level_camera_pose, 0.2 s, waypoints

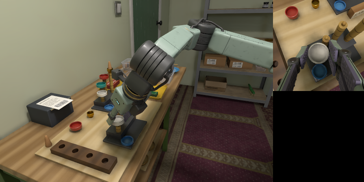R -66 302 448, -38 81 44, 76 0 66, 41. Camera 395, -1 43 90, 100 3 0
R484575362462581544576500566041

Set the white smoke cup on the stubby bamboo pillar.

R484576362462581544576500566036
